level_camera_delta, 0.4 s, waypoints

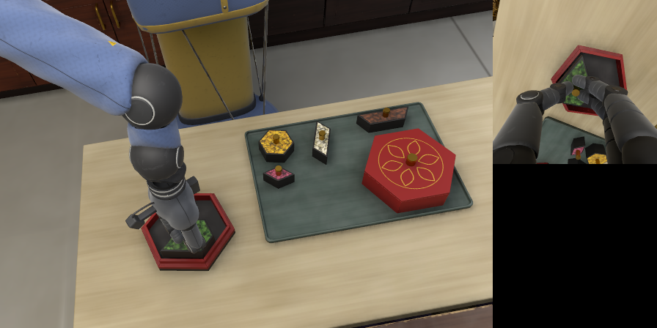R -177 814 420, -2 100 1, -57 -2 82, 1, tips 0 -14 177, 15 5 176, -15 15 178. Camera 1693, -6 81 58, 100 7 0

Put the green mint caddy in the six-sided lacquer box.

R501507497500500500499t500505498i500500500m500492497
